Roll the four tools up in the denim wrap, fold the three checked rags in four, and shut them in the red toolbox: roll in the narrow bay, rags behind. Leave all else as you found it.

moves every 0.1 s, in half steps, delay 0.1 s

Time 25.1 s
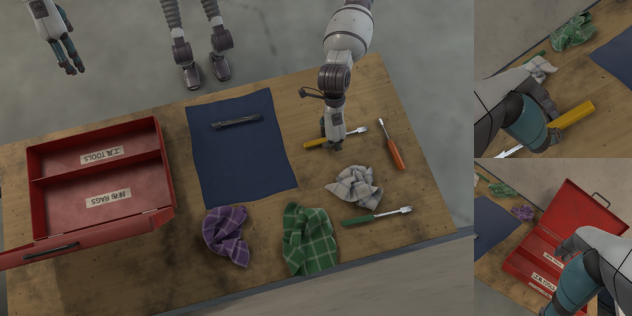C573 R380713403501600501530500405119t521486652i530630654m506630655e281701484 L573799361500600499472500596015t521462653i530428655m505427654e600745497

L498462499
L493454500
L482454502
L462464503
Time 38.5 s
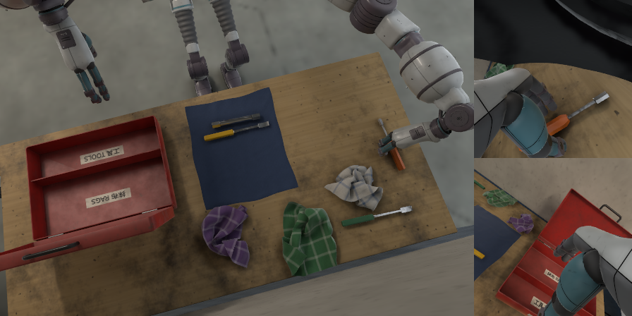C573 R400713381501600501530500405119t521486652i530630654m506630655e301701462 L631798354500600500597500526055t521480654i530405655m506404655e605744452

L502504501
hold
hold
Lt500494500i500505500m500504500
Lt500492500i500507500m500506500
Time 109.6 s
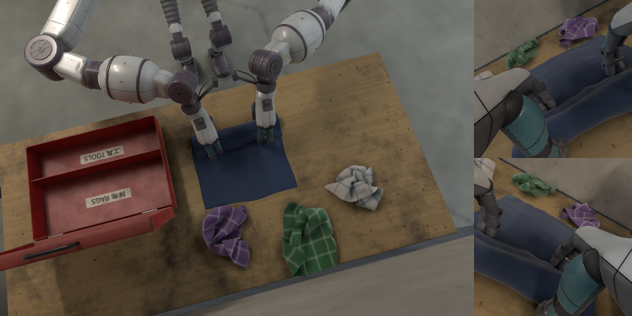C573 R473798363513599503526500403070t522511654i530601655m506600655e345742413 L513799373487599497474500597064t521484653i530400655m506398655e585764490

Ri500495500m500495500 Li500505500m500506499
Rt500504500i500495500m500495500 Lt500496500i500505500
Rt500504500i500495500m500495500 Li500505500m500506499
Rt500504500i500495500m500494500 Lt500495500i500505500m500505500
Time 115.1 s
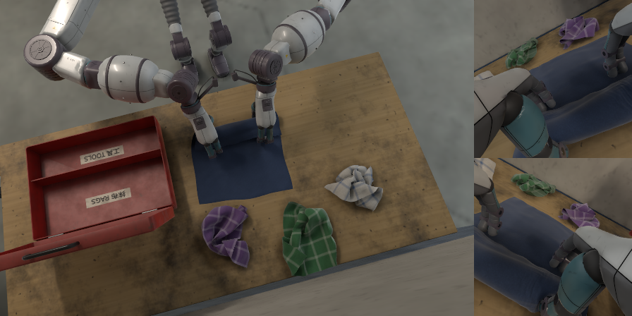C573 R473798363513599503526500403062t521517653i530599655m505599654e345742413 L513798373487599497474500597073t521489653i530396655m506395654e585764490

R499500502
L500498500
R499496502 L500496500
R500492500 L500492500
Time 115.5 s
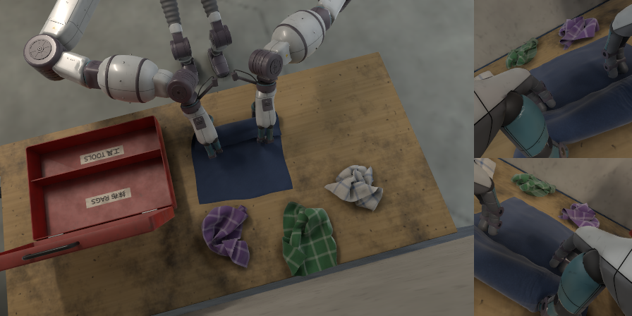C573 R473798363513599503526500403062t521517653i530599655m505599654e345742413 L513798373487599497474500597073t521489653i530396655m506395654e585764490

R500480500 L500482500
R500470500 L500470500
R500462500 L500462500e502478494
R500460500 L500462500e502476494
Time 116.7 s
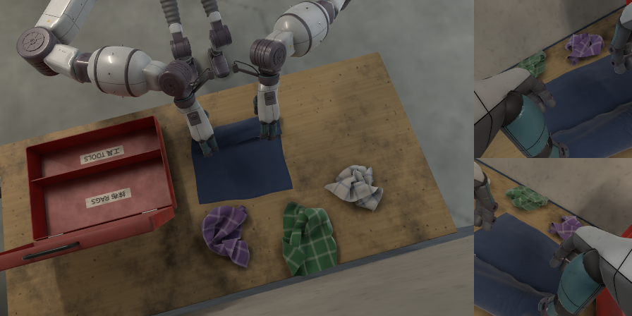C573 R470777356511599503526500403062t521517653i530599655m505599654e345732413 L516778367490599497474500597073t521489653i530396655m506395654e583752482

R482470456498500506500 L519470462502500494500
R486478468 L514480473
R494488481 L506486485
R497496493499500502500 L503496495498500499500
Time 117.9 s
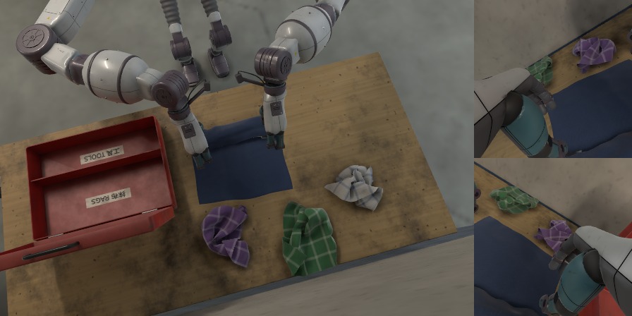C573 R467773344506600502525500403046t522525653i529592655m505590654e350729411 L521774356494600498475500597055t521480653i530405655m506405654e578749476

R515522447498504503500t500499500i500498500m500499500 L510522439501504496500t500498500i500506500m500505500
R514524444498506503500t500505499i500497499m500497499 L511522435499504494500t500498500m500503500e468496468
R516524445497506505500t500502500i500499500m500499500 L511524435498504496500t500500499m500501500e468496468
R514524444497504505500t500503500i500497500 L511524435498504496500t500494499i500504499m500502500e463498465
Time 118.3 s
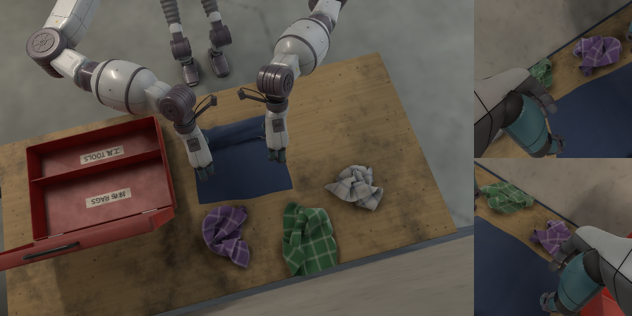C573 R470777335504600501522500402042t522526653i529588655m505588654e356731409 L523778345496600499477500597043t521475653i529411655m506411654e573749470

R515524447497504505500t500506499i500495499m500498500 L512524437498504496500t500499500i501500500m500501500e462502467
R512526450498504503500t499500500i500501500m500501500 L510524444496504495500t500498500i500502500e464502468
R511528459496504502500t500499500m500501500 L507526451496504495500t500501500i500498500e470504477
R508530471 L507528466i500499500
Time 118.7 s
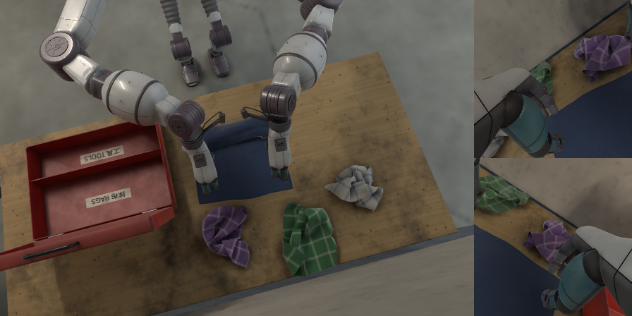C573 R473782324501600500519500402034t522531653i529584654m506587654e365732407 L525783333499600499480501598039t521472653i530413655m506412654e565749464

R505530482497502501500 L505530479
R502532489 L504532488
R502532494 L500534493t500500501
R501536496 L502536494
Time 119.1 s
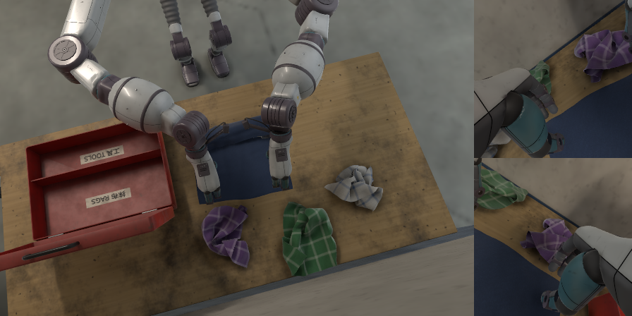C573 R474789319500600498518498402039t522529653i529588655m505588654e369736406 L527790327500600498481502598039t521472653i530412655m506412654e561752461

R501536496 L501536496
R502532494 L502530494
R502526494 L502526497
R501520498 L502520497
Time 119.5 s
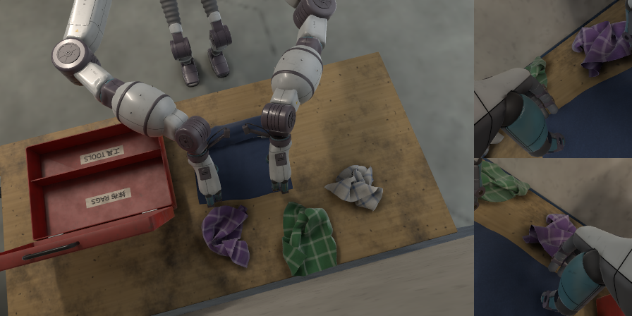C573 R474795318500600498518498402039t522529653i529588655m505588654e370738406 L527796326500600498481502598039t521472654i530412655m506412654e560754461

R500514500 L501514498
hold
L500500500
hold
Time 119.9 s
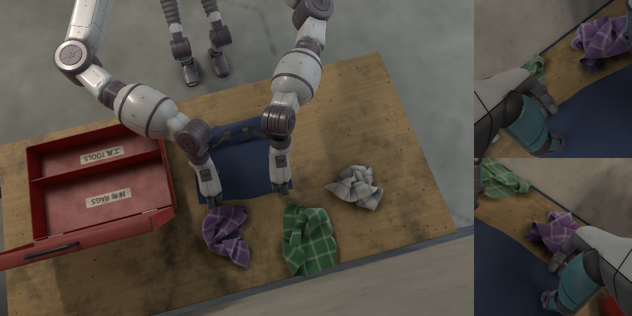C573 R474799318500600498518498402039t522529653i529588655m505588654e370740406 L527799326500600498481502598039t521472654i530412655m506412654e560756461

hold
R500502500 L500502500
R500504500 L500504500
R500506500 L500506500
R501506498 L500506500
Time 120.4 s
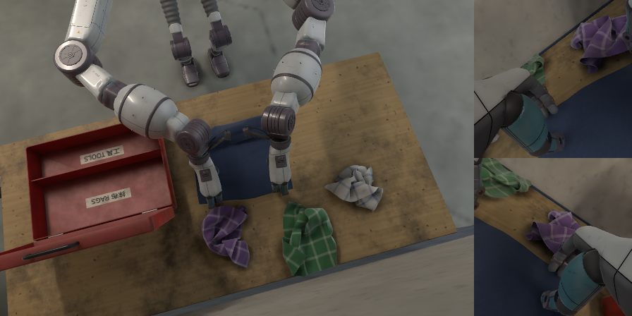C573 R474799318500600498518498402039t522529653i529588655m505588654e370740406 L527799326500600498481502598039t521472654i530412655m506412654e560756461

R501506498 L500506500
R500506500 L500506500
L500508500
L501510498
R501508498t500499501
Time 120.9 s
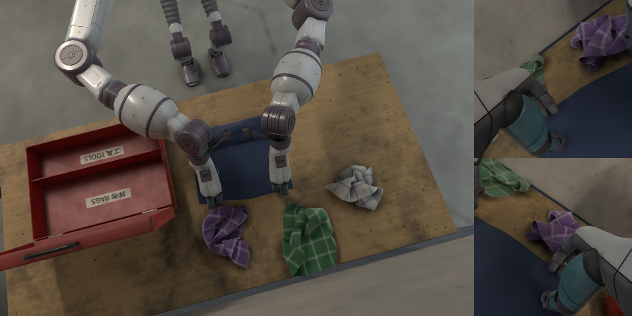C573 R474799318500600498518498402039t522529653i529588655m505588654e370740406 L527800326500600498481502598039t521471654i530412655m506412654e560757461

Ri501499500 Lt500501499
hold
hold
hold
R500508500 Lt500501501i500501500
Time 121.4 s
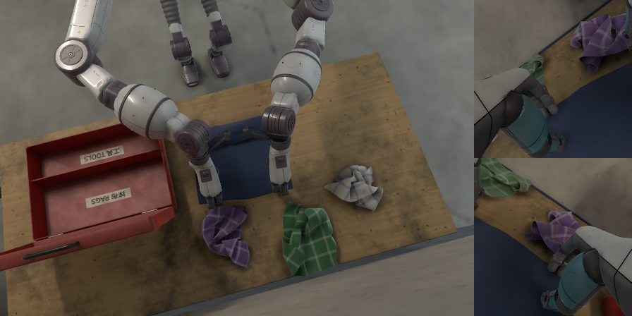C573 R475799318500600499518498402038t521529654i530587655m505588654e371740406 L527800326500600498481502598039t521472652i530412655m506412654e559757461

Lt500497500i500503499m500501500
Rt500503500i499497500m500497500 L500508500t501490498i500508498m500504499
R499508502t500505500i499495500m500495500 L499508502t502479495i500514497m500508498
R499508504t500506500i500495500 L499508504t503471492i499518495m500510497
R499508504t500506500i500495500m500495500 L499506504t502476493i499515496m500509498
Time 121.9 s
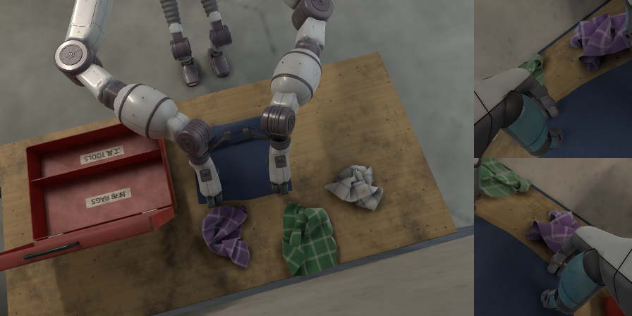C573 R474799318500600499518498402033t521531654i530584655m505585654e370740406 L527800326500600498481502598018t523459650i530423652m506418653e560757461

R498508503t500506500i500495500m500495500 L499506504t501485495i500511497m500508498
R498508503t500506500i500495500m500495500 L499504504t500491497i500508498m500506499
R501502498500500500500t500506499i500494500m500495500 L499500497t498518507i501490504m500496503
Rt500507499i500494500m500495500 L501500496t498514507i500493504m500497504
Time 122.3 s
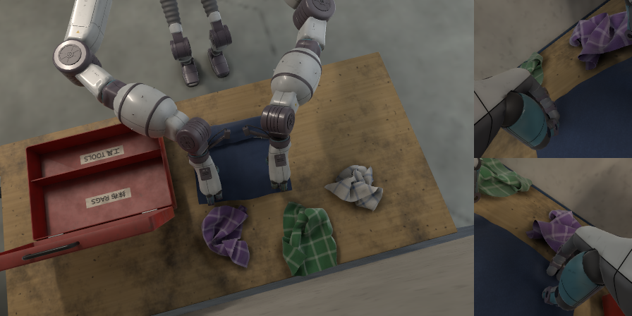C573 R474799319501600499518498402021t521536654i530578655m506579654e369740406 L527801327500600497481503598000t523445647i530431651m506427651e561758462

R501502496t501506500i500494500m500495500 Lt498509505i500495503m500499503
Ri500494500m500495500 Lt499500502i500501501m500503501
Rt500504500i500494500m500495500 Lt499498501i500504500m500505500
Rt500506500i500494500m500495500 Li500504500m500505500
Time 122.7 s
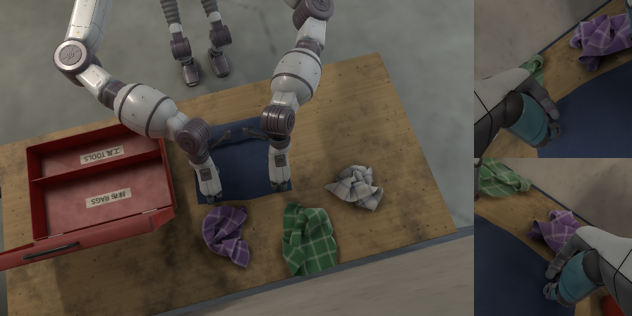C573 R474799319500600499518499402009t522542654i530571655m506573654e370740406 L527800327500600497481503598008t522454652i530426654m506425655e560757462

Rt500506500i500494500m500495500 Lt500497501i500504500m500505500
Rt500506500i500493500m500495500 Li500504500m500505500
Rt500507499i500494499m500495500 Lt500496500i500504500m500505500
Rt500506500m500495500 Lt500494500i500505500m500505500
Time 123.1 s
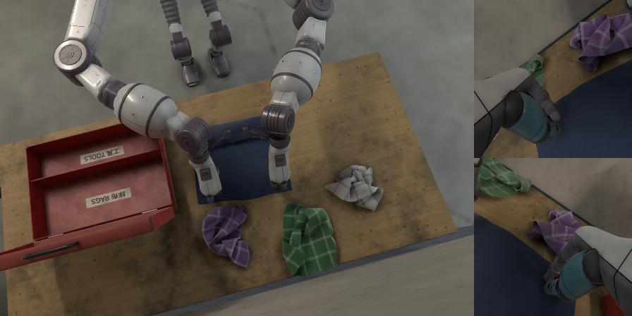C573 R474799319501600499518498402000t521548654i530564655m506566655e370740406 L527800327500600498481502598000t522452654i530431654m506432655e560757462

Rt500508499m500495500 Lt499493499i500505500m500506499
Rt501515495i499489496m501496498 Li500505500m500506500
Rt503527489i499482492m501493496 L501510498i500506499m500504500
Rt504535484i498476489m501491494 Lt501487495i500509496m500503498
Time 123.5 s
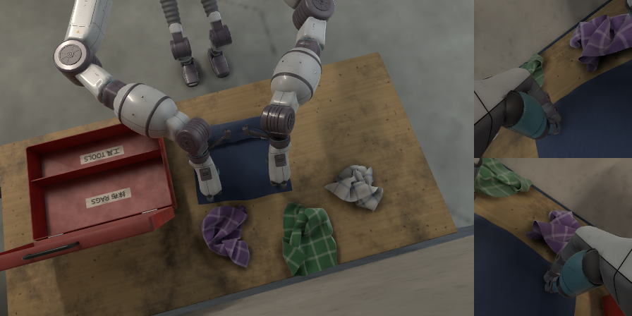C573 R474799319501600498518498402000t521551654i530563655m506561654e370740406 L527800327500600498481502598000t521449654i530434656m506438655e560757462

Rt504533485 Lt503474490i499517493m501506496
Lt504464484i499522489m501509494
Rm501492496 Lt504466485i498522490
Rt502497500i499503500m500504501
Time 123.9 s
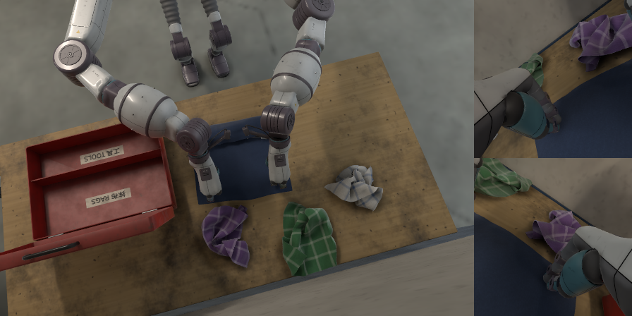C573 R474799319500600498518498402000t519554653i531562655m506561653e370740406 L526800327500600498481502598000t520446653i529435655m506440653e560757462

Rt501496500
Ri500503500m499504501
Rt501503499i500498499m499501501 Lm501508496
Rt501503499i500498499 Li496521490
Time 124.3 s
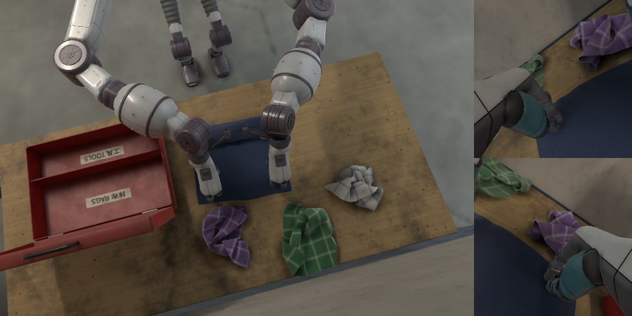C573 R475799319500600498518498402000t520551653i531565655m505565654e370740406 L527800327500600497481503598000t521445653i532436655m506440653e560757462

Rt501500500i500501500m500501500 Lt504474488i496517492m501505497
R501500498503500499500t501489501i501510501m500510501 L501506498503500499500t502495496i498503497m500491501
R501498496504500501500t501479501i501517501m500522501 L502504497507500500500t501517500i500483500m499482501
R502496494506500502500t501477500i499518501m501518500 L503502495509500501500t502524501i501480501m500478502
R502498494508500503500i499516499m501515499 L501498496509500501500t502521502i500478501m500485500
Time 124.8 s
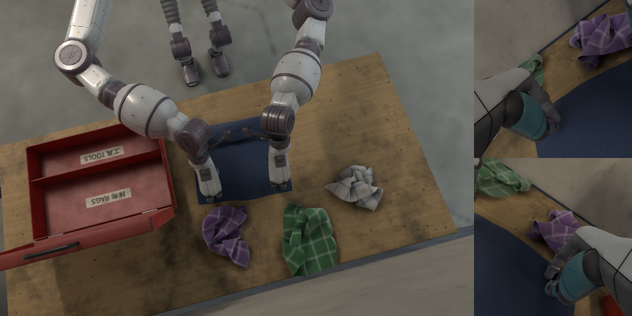C573 R474799318501600500518500402011t520543653i532573655m505574655e370740406 L527800327500600499481501598000t520448652i530433654m506432654e559757461

R501498496506500502500 L499498497507500500500t500520500i499478500m501486500
R499500497504500501500 L499498497t499510500i500482499m500492500
Ri499501500m500501500 Lt499505500i500488499
R500500500 L501500498t499500500i500496500
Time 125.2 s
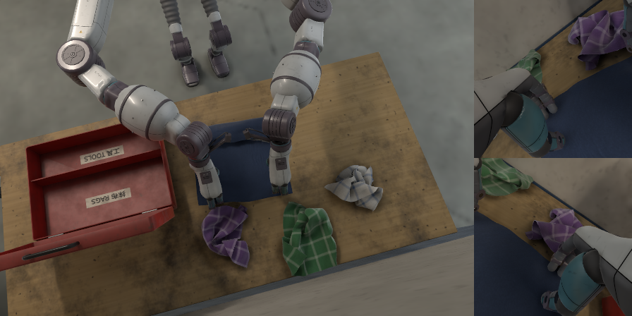C573 R475798318499600504518504402041t521527653i531589655m506589654e373739406 L527800326499600504482496598043t522473653i530407654m506412654e557755459

Lt500499500i500506501
Lt500499500i500508501
Li500507501
Li500504500
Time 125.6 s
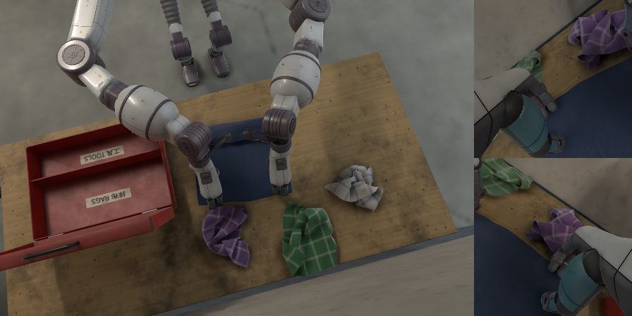C573 R475798318499600504518504402042t521527653i530589655m506589654e373739406 L527800326500600504481496598044t521473653i530408655m506411654e557755459

hold
Li500502500
Li500501500
hold
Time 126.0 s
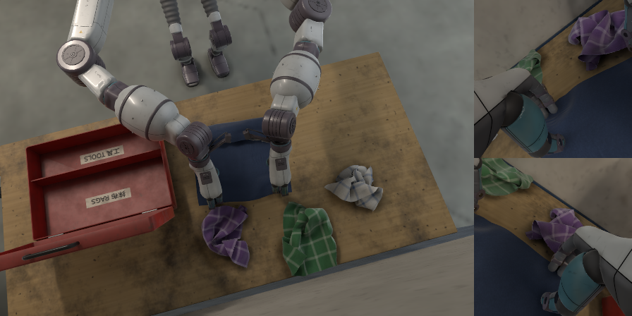C573 R475798318499600504518504402042t521527653i530589655m506589654e373739406 L527800326500600504481496598042t521473653i530411655m506411654e557755459

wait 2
R500502500 L500502500
R500504500 L500504500i500499500
R500506500 L500508500
R500508500 L499510502
R500510500
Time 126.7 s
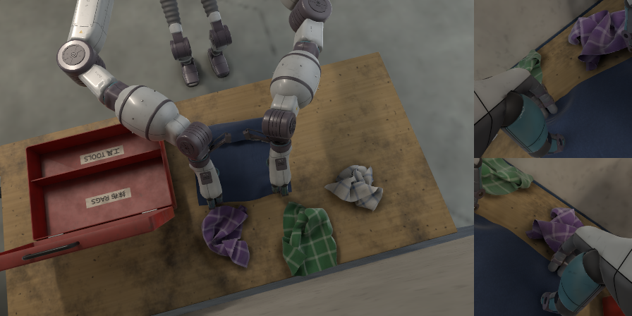C573 R475799318499600504518504402042t521527653i530589655m506589654e373740406 L527800326500600504481496598041t521473653i529412655m506411654e557755459

R500510500
Li501500500
R500510500
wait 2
Rt500503501i500496500m500497500 Lt500496500i500503500m500504500
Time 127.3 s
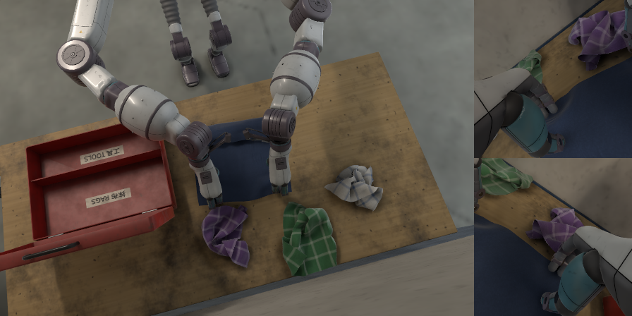C573 R475799318500600504518504402042t521527653i530589655m506589654e373740406 L527800326500600503481497598042t521473653i530411654m506411654e557756459

R499510502t500504501i500495500m500495500 L501510503t500494500i500504500m500505500
R499510504t500504500i500495500m500495500 L499510504i500504500m500505500
R498510506t500505500i500495500m500495500 L500508507t500495500i500505500m500505500
R500510507t500505500i500495500m500495500 L498508506t500495500m500505500
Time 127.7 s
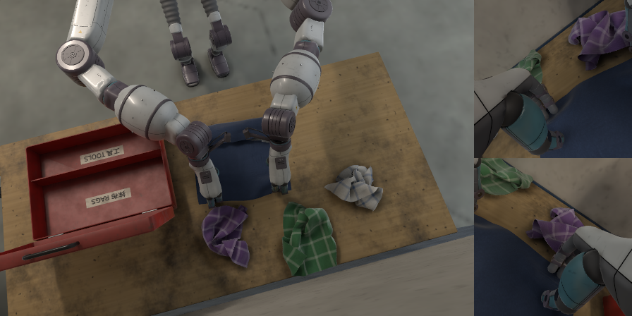C573 R474799318500600503518503402034t521530653i530585655m506584654e372740406 L527800327500600503481497598033t521468653i530413655m506416654e558756459

R498508506i500495500m500495500 L498508506i500505500m500505500
R498508506t500505500i500495500m500495500 L498508506t500496500i500505500m500505500
R498508506t500505500i500495500m500495500 L498508506t500496500i500505500m500505500
R500508507t500505500i500495500m500495500 L498508506t500495500i500505500m500505500
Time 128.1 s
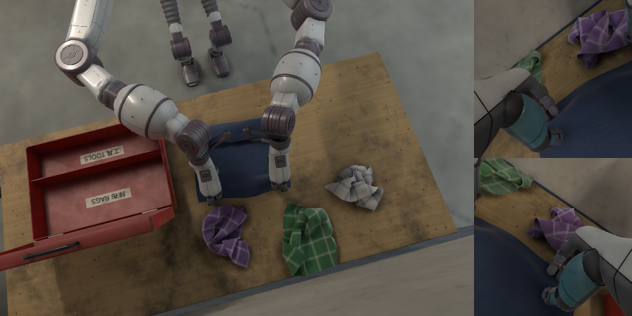C573 R474799320500600504518504402022t521536653i529580655m506578654e371740406 L526800328500600503481497598022t521463653i530418655m506422655e559756460

R500508507t500505500i500494500m500495500 L498508506t500495500i500505500m500505500
R501508506t500505500i500494500m500495500 L498510506t500495500i500505500m500505500
R501508506t500505500i500494500m500495500 L498510506t500495500i500505500m500505500
R500510507t500505500i500494500m500495500 L498508506t500495500i500506500m500505500
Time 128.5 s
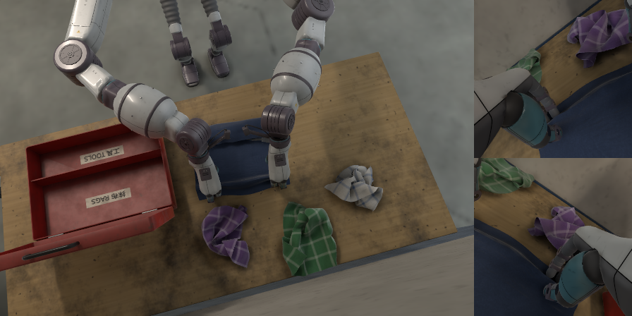C573 R474799321500600504518504402010t521542654i529573655m506572655e370740406 L526800329500600503481497598011t522457654i530423655m506428655e560757461

R498508506t500505500i500494500m500495500 L498508506t500495500i500506500m500505500
R498508506t500506500i500494500m500495500 L499510504t500495500i500506500m500506500
R498510506t500506500i500494500m500494500 L501510506t500495500i500506500m500506500
Rt500507499i500494499m500494499 L501510506t500494499i500507499m500506499
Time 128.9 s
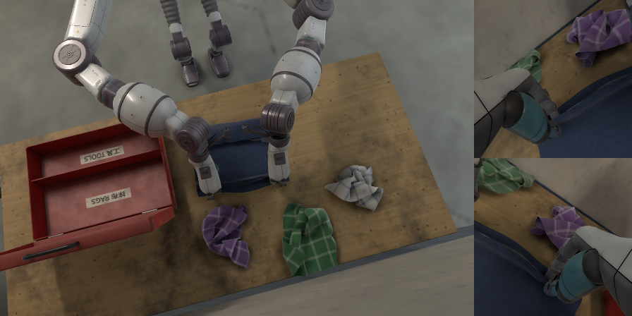C573 R474799322500600504518504402000t522547654i529567655m506566655e370740406 L526800330500600503481497598000t522452654i530429655m506434655e560757462

Rt500508499i500498499m500495500 L499510504t500492499i500508499m500505499
R499510502t500511496i500492497m500497498 Lt501485495i499510496m501505497
Rt501523492i499484494m501494497 Lt502473490i499517493m501509495
Rt503533486i499475490m501491494 Lt504463484i499524489m501513493
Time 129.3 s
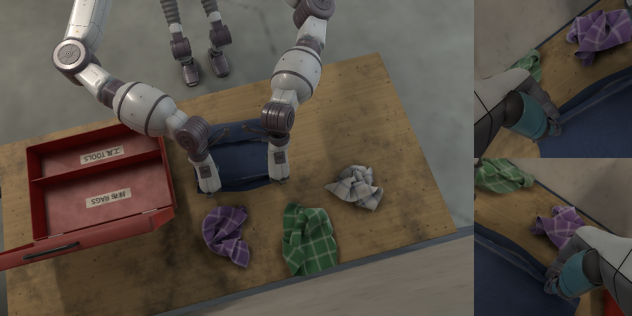C573 R474799322500600504518504402000t522548654i530567656m506562655e369740406 L526800331500600503481497598000t522451654i530432655m506437655e561757462

Rt503536484i499474489m501490494 Li499523490
R498508499 Lm502512494
Rm501491495
hold
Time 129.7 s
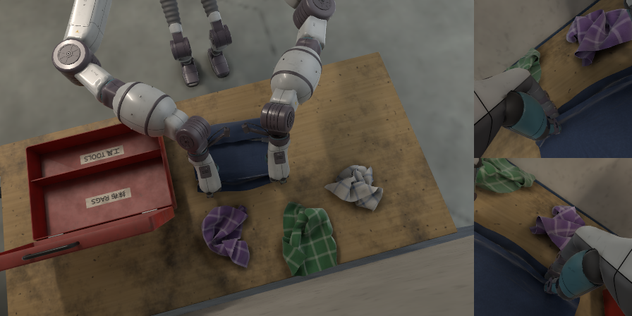C573 R474799323500600504518504402000t522548654i529565656m506561654e369740406 L526800331500600503481497598000t523450654i530431655m506439655e561757462

hold
R499504502 L499506502
R498500503500498500500 L499500504
R498488506 L500490507
R497476508497500501500 L498476511500502500500
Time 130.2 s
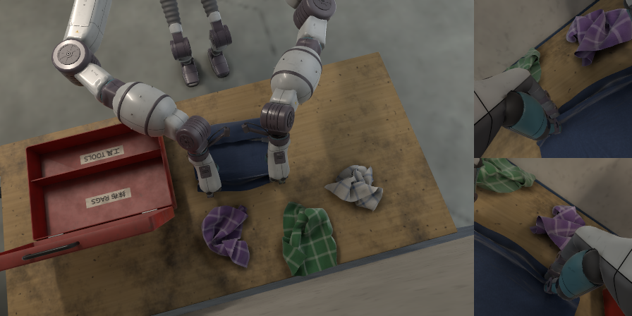C573 R474799323500600504518504402000t522548654i529565656m506561654e369740406 L526800331500600504481496598000t523450654i530431655m507438655e561757462

R498464513497500501500 L497462515497502501500
R499460516496498499500 L496456519497500501500
R497458518 L498456520497498501500
R496460517497500501500 L496458519497500501500
